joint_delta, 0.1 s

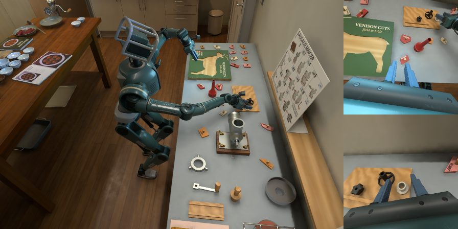R joints 78 3 -87 43 -138 30 44, 762 12 51, 81 29 -50, 34 -94 1, 52. L joints 105 79 -73 132 -87 91 46, 388 291 230, 49 -7 -87, -13 -99 0, 21. Torso joints 311. Base. Camera 421 -1112 1118, -12 68 -73, 99 12 -5

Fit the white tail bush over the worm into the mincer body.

R481492498484482484510500 B500500500
